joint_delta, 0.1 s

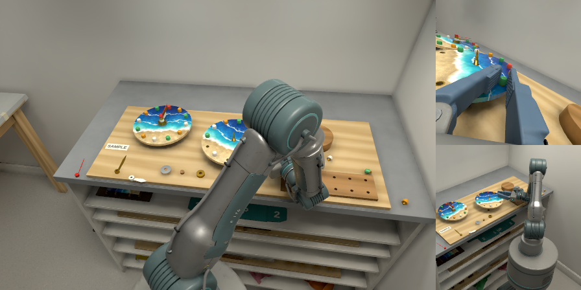R joints 42 34 129 100 85 17, 532 -129 86, 80 60 -4, 60 -80 0, 14. Torso joints 49. Base. Camera -201 -171 789, 68 19 -71, 21 -98 -5

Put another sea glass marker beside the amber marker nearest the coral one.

R494499501516496498496
